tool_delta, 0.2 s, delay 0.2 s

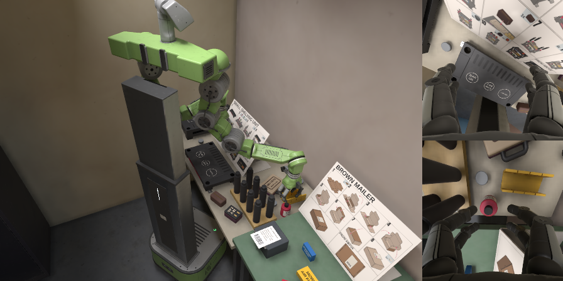R 370 1164 1000, 0 100 1, 90 0 44, 53, tips 18 -34 146, 18 34 146, -18 34 146, -18 -34 147. L 34 1080 1481, 0 100 0, 81 0 -59, 126, tips 18 74 147, 18 -74 147, -18 -74 147, -18 74 147. Base. Camera 2022, -2 62 78, 100 3 0

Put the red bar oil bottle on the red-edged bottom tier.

R496494516500499505499t500500500i500500500m500500500r500500500 L500500500500500500500 B500500500
